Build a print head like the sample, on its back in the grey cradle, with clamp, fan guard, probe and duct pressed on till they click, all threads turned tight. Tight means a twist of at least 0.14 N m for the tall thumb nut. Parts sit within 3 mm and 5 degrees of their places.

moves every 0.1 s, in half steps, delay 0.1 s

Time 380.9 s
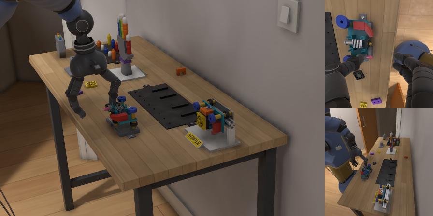C525 R440670627507600503409508459080t500449675i515551678m485551678e422546523

R494536498t500497503
R496536502t500497504
R500536504
R502536502
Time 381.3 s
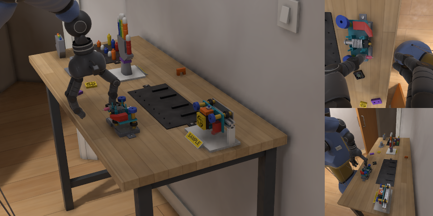C525 R440670627509600504409510459080t500448676i515551678m485551678e422547522

R502536500
R500526500t500496503
R498514500t500495503
R498498500t500494503
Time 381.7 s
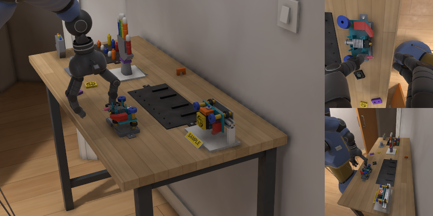C525 R440669627508600503409509459079t500449677i515551678m485551678e421547522

R498482500e499492512
R496470504e493484512
R494464508t500500499
R494476506t500503498
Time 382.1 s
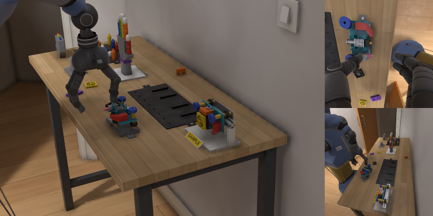C525 R440664628501600500409501459085t500444679i515551678m485551678e420544524

Rt500503498
hold
hold
R503486512t500495499i500505500m500505500
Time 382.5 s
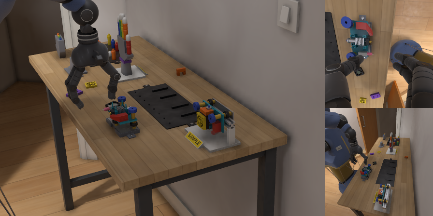C525 R439663628500600500409500459081t500447677i515551678m485551678e419543524

R513476527t500491499i500509500m500509500
R526482547
R535494564i500505500e525492561
R547500576
